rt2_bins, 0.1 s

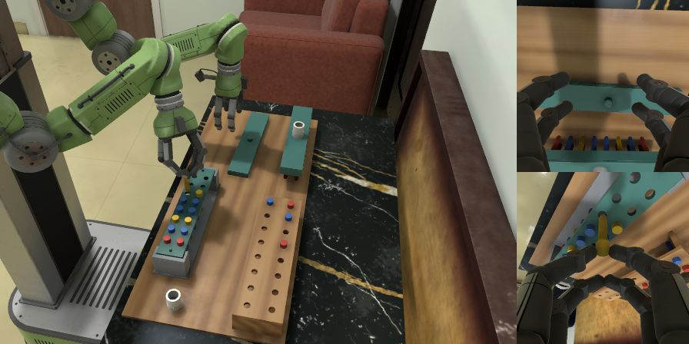R 395 -64 872, 27 -32 -91, 77 64 0, 11, tips 18 -13 147, 18 14 146, -18 8 144, -18 -6 144. L 427 223 823, 0 0 -100, 0 100 0, 71, tips 18 43 146, 18 -43 146, -18 -43 146, -18 43 146. Base. Camera 668 -792 1597, -11 72 -69, 98 18 4

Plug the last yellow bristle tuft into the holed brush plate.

0 128 128 127 128 128 128 255 128 128 128 128 128 128 128 128 128 128 128 128 128 128 128 128 128 128 112 128 128 128 128 128 128 128 128 128 128 128 128 128 128 128
